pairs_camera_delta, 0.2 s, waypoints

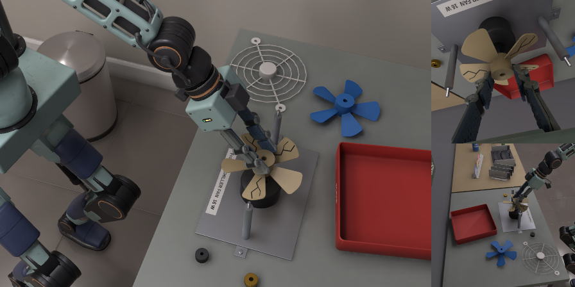R 85 20 1073, 55 63 55, 32 -77 55, 38. Base. Camera 1018, 0 -58 -82

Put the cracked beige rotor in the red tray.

position x=+1 y=-13 z=-20 rotation rx=+0.0 ry=+0.0 rz=-0.1 grip=-9 | base forward=+0 left=+0 turn_left=+0.0
